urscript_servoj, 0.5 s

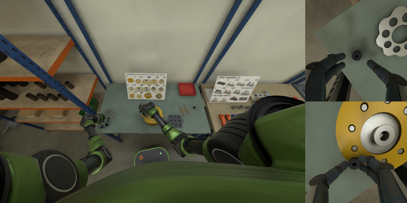R joints -25 4 79 12 -44 162, 498 -6 907, 0 0 -100, -79 -62 0, 22, tips 0 -26 146, 12 13 147, -12 13 148. L joints 30 7 70 39 -70 94, 479 380 871, -3 3 -100, 71 -70 -5, 48, tips 0 33 145, 12 -32 146, -12 -32 146. Torso joints 839. Base. Head -11 60. Camera 98 -11 1828, 49 -9 -87, -19 -98 0
servoj([-0.4422, 0.0690, 1.3815, 0.2057, -0.7725, 2.8236]) # right
rq_move(211) # right
set_thumb([0.000, -0.026, 0.146]) # right
set_index([0.012, 0.013, 0.147]) # right
set_middle([-0.012, 0.013, 0.148]) # right
servoj([0.5163, 0.1249, 1.2144, 0.6722, -1.2237, 1.6446]) # left
rq_move(158) # left
set_thumb([0.000, 0.033, 0.145]) # left
set_index([0.012, -0.032, 0.146]) # left
set_middle([-0.012, -0.032, 0.146]) # left
set_torso([0.839])
set_base([0.000, 0.000, 0.0000])
set_head([-0.1862, 1.0496])

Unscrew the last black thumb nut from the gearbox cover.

servoj([-0.3696, 0.1202, 1.3214, 0.5705, -0.9873, 2.1528]) # right
rq_move(252) # right
set_thumb([0.000, 0.003, 0.133]) # right
set_index([0.012, -0.011, 0.135]) # right
set_middle([-0.012, -0.010, 0.135]) # right
servoj([0.5164, 0.1241, 1.2160, 0.6721, -1.2241, 1.6447]) # left
rq_move(157) # left
set_thumb([0.000, 0.034, 0.145]) # left
set_base([0.000, 0.000, 0.0003])
